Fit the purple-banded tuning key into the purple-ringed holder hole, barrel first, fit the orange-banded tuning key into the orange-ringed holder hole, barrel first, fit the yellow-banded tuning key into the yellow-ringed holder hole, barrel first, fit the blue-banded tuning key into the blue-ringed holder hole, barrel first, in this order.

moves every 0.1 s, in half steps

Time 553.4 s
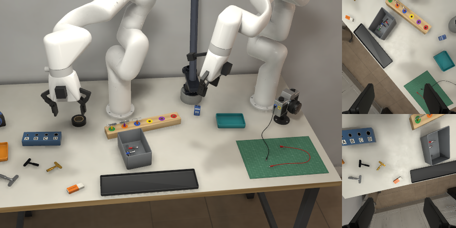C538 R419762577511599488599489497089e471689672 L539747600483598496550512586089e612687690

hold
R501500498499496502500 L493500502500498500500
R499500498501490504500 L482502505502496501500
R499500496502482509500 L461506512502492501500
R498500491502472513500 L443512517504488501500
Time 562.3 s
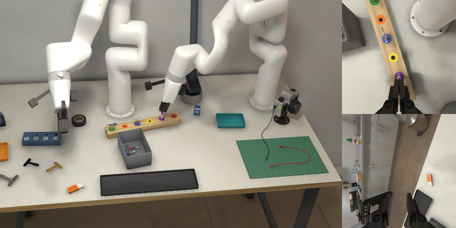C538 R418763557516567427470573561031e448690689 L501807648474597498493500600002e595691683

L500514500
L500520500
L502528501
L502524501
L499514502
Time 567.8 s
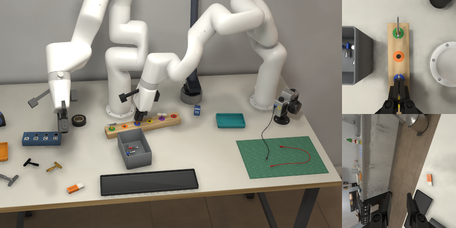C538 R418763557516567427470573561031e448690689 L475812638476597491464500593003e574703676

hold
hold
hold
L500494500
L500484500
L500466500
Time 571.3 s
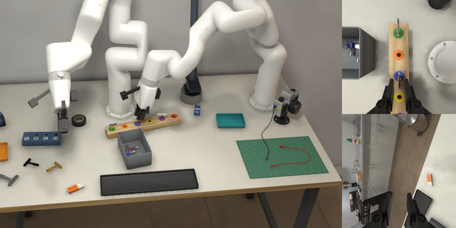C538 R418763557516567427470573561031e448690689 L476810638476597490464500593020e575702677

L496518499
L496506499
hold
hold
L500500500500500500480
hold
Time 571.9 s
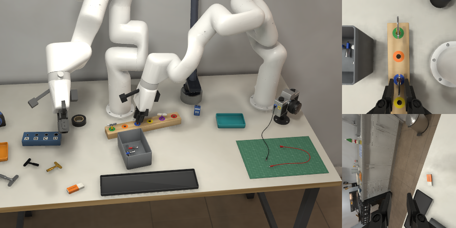C538 R418763557516567427470573561031e448690689 L475813638476597490464500593020e574703676

hold
hold
hold
hold
hold
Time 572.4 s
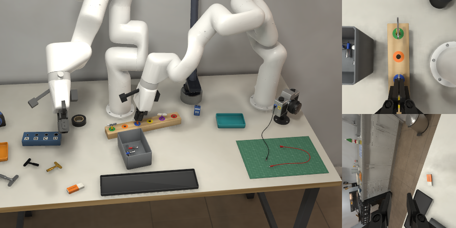C538 R418763557516567427470573561031e448690689 L475812638475596490464500593003e574703676

hold
hold
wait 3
L500494500
L500484500
L500466500
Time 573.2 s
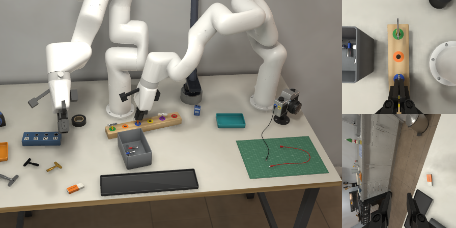C538 R418763557516567427470573561031e448690689 L475811638476597490464500593002e574702676

L496454499
L487452494
L474462488
L448478478
L431498471
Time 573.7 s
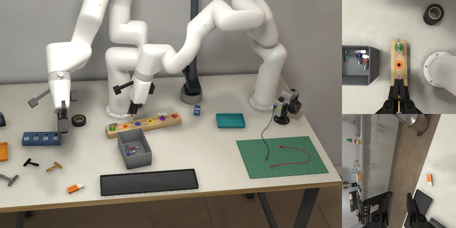C538 R418763557516567427470573561031e448690689 L468802635476597490464500593002e575702676

L447520480
L474526490
L490522497
hold
hold
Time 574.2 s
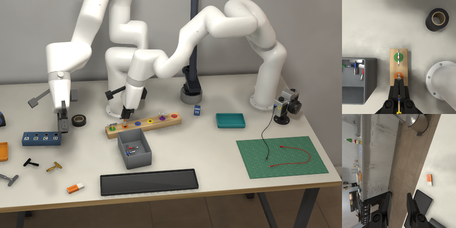C538 R418763557516567427470573561031e448690689 L462806633476596490464500593002e568708673

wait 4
L500500500
hold
hold
L502504501
L502508501
L502514501
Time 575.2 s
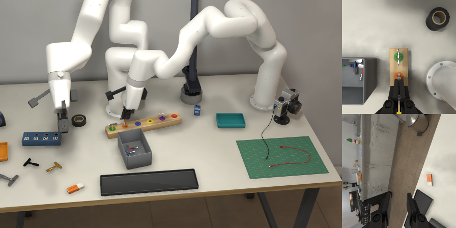C538 R418763557516567427470573561031e448690689 L462807633476596490464500593002e568708673

L500518500
L500522500
L502524501
L500516500
L500510500
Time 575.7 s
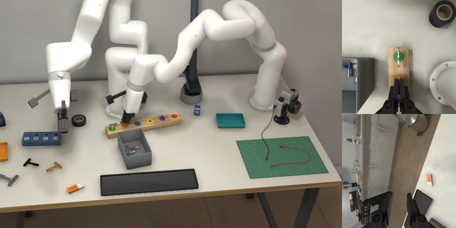C538 R418763557516567427470573561031e448690689 L463812633476597490464500593002e567710673

L500506500
hold
hold
L500502500500500500510
hold
hold
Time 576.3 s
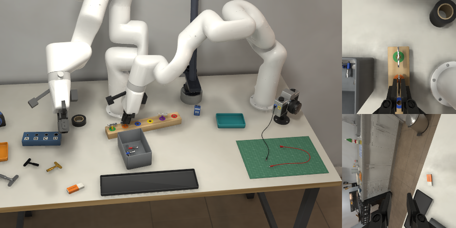C538 R418763557516567427470573561031e448690689 L463813633476597490464500593011e566711673

hold
hold
hold
L504486501500500500514
L506472502
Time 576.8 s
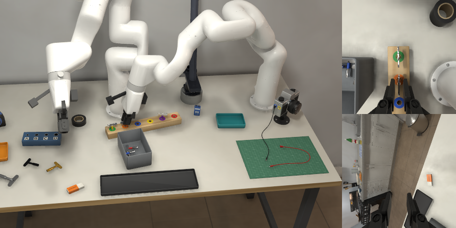C538 R418763557516567427470573561031e448690689 L463812633476597490464500593016e567710673

L500456500
L492458498
L470468487
L448482478
L454500480
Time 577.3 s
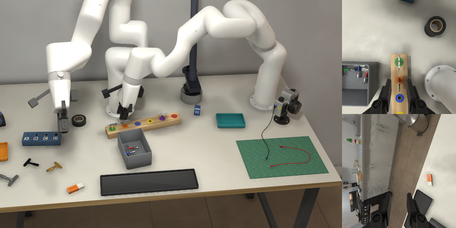C538 R418763557516567427470573561031e448690689 L458803631476596490464500593030e566711672

L466500488
L481496492
hold
hold
hold
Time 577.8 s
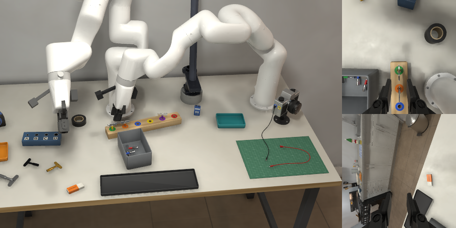C538 R418763557516567427470573561031e448690689 L453804629476597491464500593030e563715671

hold
L500500500
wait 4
L494514498500500500490
L489528495
L489540495
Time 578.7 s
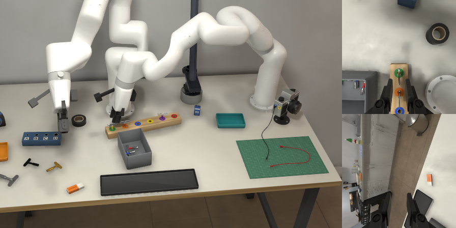C538 R418763557516567427470573561031e448690689 L452807628476597491464500593021e561717670

L489536495
L490526497
L494518498
L496508499
hold
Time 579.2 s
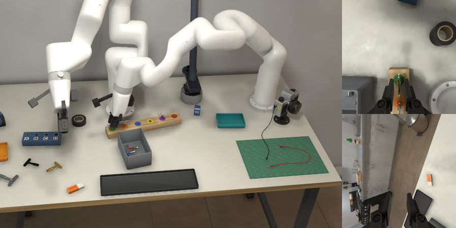C538 R418763557516567427470573561031e448690689 L450812628476596490464500593020e559721669

hold
L502500501500500500480
hold
hold
hold
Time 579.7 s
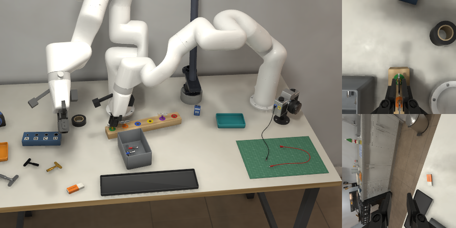C538 R418763557516567427470573561031e448690689 L450812628476596490464500593007e559721669

hold
hold
hold
hold
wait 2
L498492499
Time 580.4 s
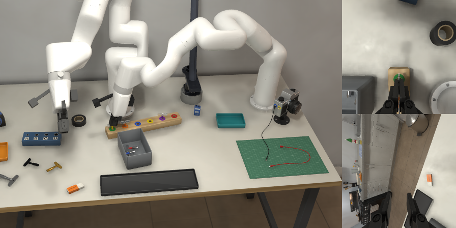C538 R418763557516567427470573561031e448690689 L450812628476596490464500593002e559721669

L498482499e500496508
L500466500
L502454501
L510444503
L524442511
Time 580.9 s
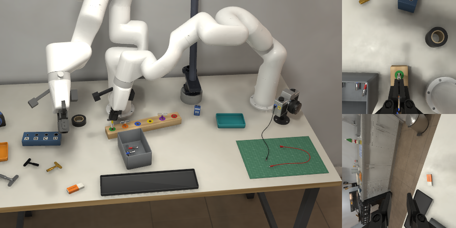C538 R418763557516567427470573561031e448690689 L451803628475596490464500593002e561717671

L551456523
L580478534
L599498539
L605500541
L605500541
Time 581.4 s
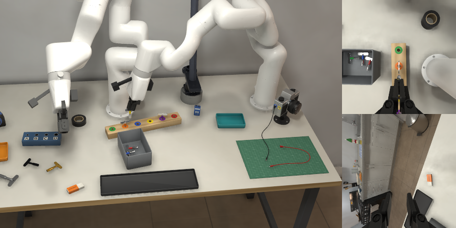C538 R418763557516567427470573561031e448690689 L471797636475596490464500593002e577700678

L600508542
L578520533
L552536522
L526544512
L507536504
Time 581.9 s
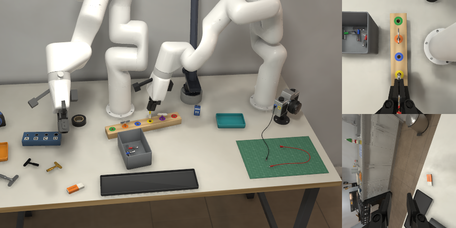C538 R418763557516567427470573561031e448690689 L488803643476596490464500593002e587694682

L500522500
hold
hold
hold
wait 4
L500502500
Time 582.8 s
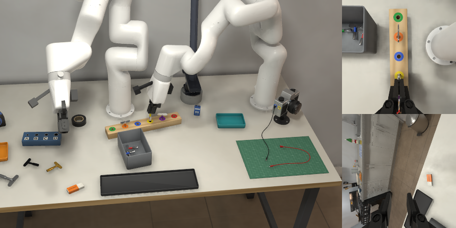C538 R418763557516567427470573561031e448690689 L488806643476596490464500593002e586695681

L500506500
L500512500
L500516500
L500520500
L502526501
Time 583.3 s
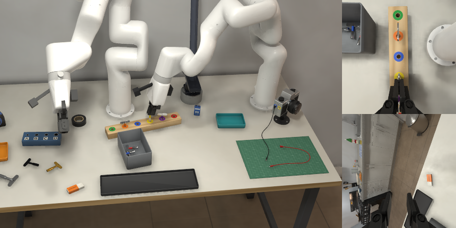C538 R418763557516567427470573561031e448690689 L488809643476597490464500593002e584696680

L500522500
L500514500
hold
hold
hold
L500500500500500500510
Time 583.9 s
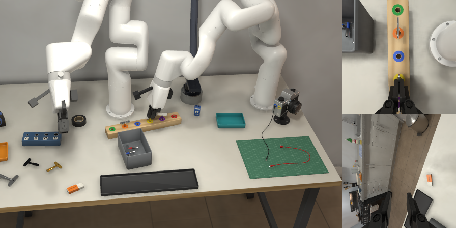C538 R418763557516567427470573561031e448690689 L488812643476596490464500593002e583697679

hold
hold
hold
hold
hold
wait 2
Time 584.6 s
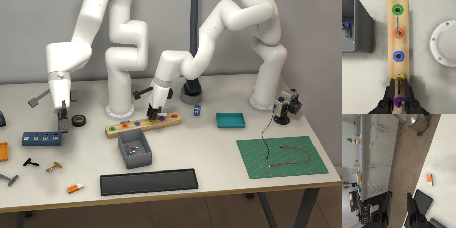C538 R418763557516567427470573561031e448690689 L488812643476596490464500593016e583697679

R520504516507502504500 L505480504500500500514
R544508534516502509500 L513458506
R571514550523502515500 L524428509
R578524560528504517483 L540420512
R587536565532506520500 L555418506
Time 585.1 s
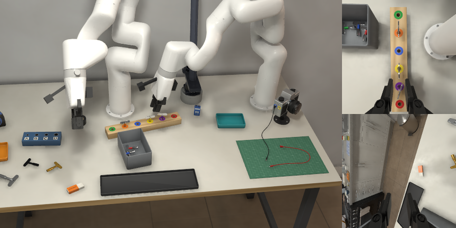C538 R430765566509578438466561571031e458693698 L493800645475596490464500593027e593691684

R585544567534506518500 L570432496
R583552566532504518500 L588454476
R578554562531504515500 L594470463
R576560562531504515500 L606482452
R574562559531504515500 L604482451
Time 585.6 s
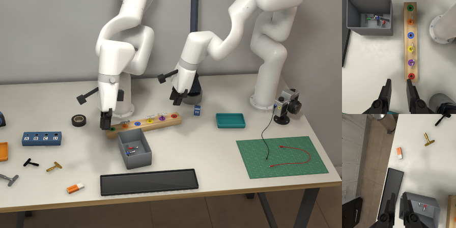C538 R451779582492592461462533586014e473700707 L515788639475596490464500593030e612687693

R572566559530504513500 L604484451e562500524
R575568556528504512500 L605484449e560504522
R570570554526504512500 L602484451
R566570551526502512500 L604484451
R553558541521502508500 L604484451
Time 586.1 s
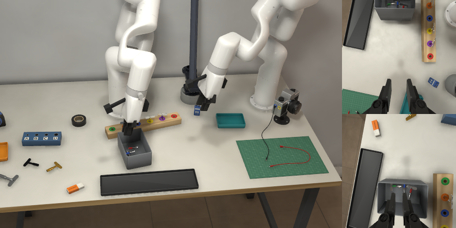C538 R469796597480597485463507593014e475699705 L542784626475596490464500593030e627688700

R538540528515502505500 L599484454
R519520514 L577488464
R507506504 L551492475
L525496486
R500500500500500500500 L508496494501500498500
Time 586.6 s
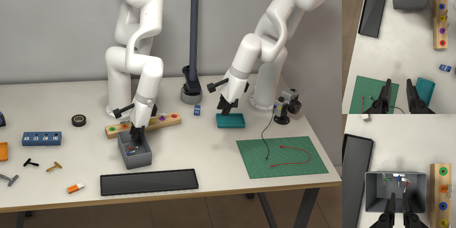C538 R474802600478597491464500593014e474697701 L559781618475596490464500593030e633690705

hold
hold
hold
hold
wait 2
R498504499502500494500
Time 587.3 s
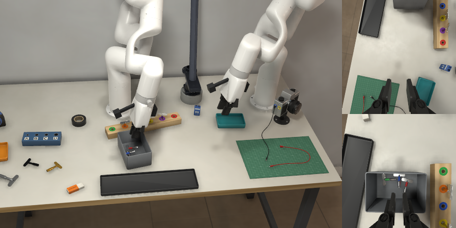C538 R474802600478597491464500593014e474697700 L559781617476597491464500593030e633689705

R498510499505500489500
R496520499508502479500
R497526497510502472500
R496530499514502467500
R498530499512500466500
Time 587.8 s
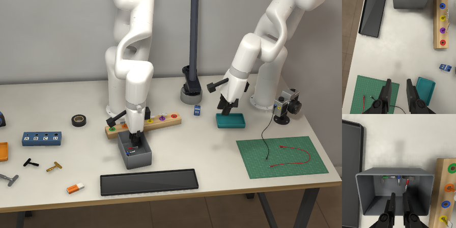C538 R473808600500600501465499594014e469692691 L559781617476597491464500593030e633689705

R496534499512500468500
R496540499510502472500
R498548499508502481500
R500552500
R500546500
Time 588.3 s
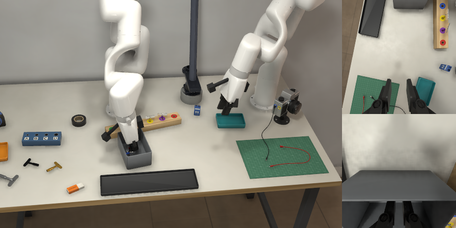C538 R473819600516598507466499594014e461687673 L559781617476597491464500593030e633689705

R500532500498500499500
R500518500
R499512502
R500506500
hold
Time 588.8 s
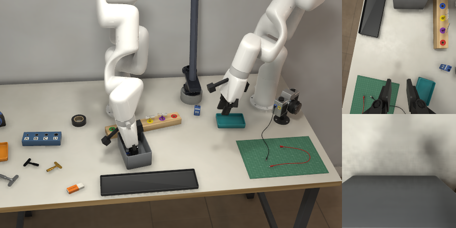C538 R473823600517598506466500594014e459687666 L559781617476597491464500593030e633689705

hold
R500500500500500500486
hold
hold
R501498498
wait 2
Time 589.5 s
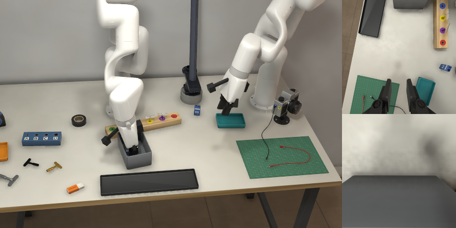C538 R473823600517598506466500594009e459687666 L559781617476597491464500593030e633689705

hold
hold
R500486500
R500468500
R500434500
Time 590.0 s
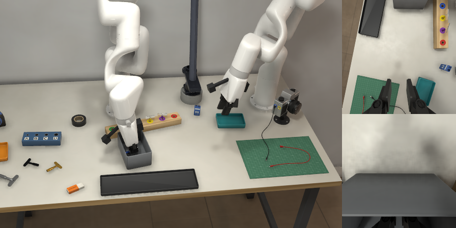C538 R473820600517598506466500594009e461687670 L559781617476597491464500593030e633689705

R500410500
R502408494498494501500e533520595
R500426494496486501500
R500452487489476501500
R501472484485470502500
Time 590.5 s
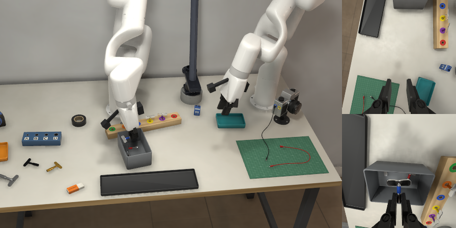C538 R473801598516599502457505590009e467691691 L559781617476597491464500593030e633689704

R501486482480468503500
R499488481479468502500
R501490482480466503500
R501490482480466503500
R501490482479466502500
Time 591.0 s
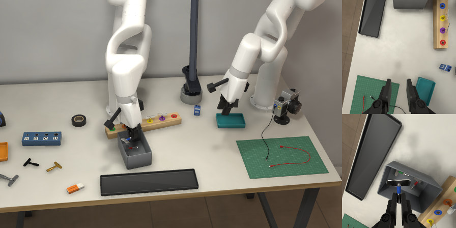C538 R473798593514598490432517572009e465692695 L559781617476597491464500593030e633689705

R499490481479466502500
R502490480479466502500
R501490482480466503500
R501488482480466503500
R501488482479466502500
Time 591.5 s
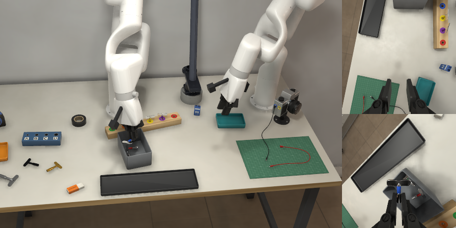C538 R473795588517596477414526543009e461693697 L559781617476597491464500593030e633689705

R501490482479466502500
R501490482479466502500 L498500499
R504488480480466503500 L486498490503496503500
R503490482480466503500 L471496477507494504500
R501490482479466502500 L450490458512488508500
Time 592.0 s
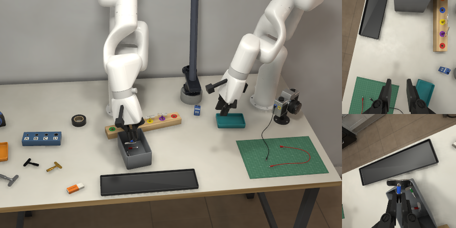C538 R474792584524591466405529510009e455692697 L556781615474596492462497593030e630689702

R501490484479466502500 L429486444517484513500
R501490484480466503500 L419484435518480516500
R501490482480466503500 L416486432520480516500
R502490480480466503500 L415484429520480516500
R504488480480466503500 L415484429520480516500
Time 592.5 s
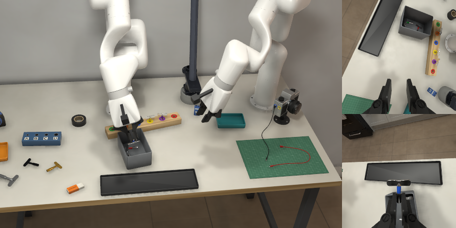C538 R474790579533585459406525475009e447691694 L536777599463593503449477583030e610688685

R503488482479466502500 L412484430520480516500
R503490482479466502500 L416484432518480516500
R501490482480466503500 L415484429520480516500
R501488482480466503500e480498482 L415482429520480516500
R503488484481466501500 L416484432520480516500
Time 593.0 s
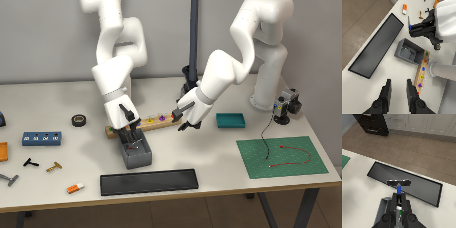C538 R475787574544578456418515444009e440691689 L513773581450586512440456567030e590697667

R503488484481466501500 L416482432518480518500
R501490482480466503500 L419484428518478518500e453568432
R501490484480468503500 L422486433518480516500
R501492488485474502500 L437488450515486513500
R500492492489482501500 L462492466510490509500
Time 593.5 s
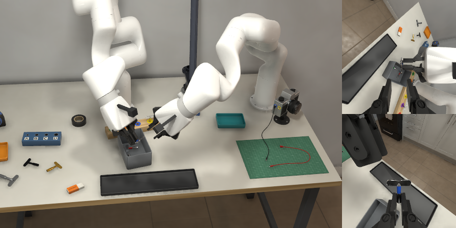C538 R475784570555572458437503422009e435691685 L493769566438577517437439548030e579714650

L483494480
R499498498 L492498491501496504500
hold
L502500501
L500498500500500500500
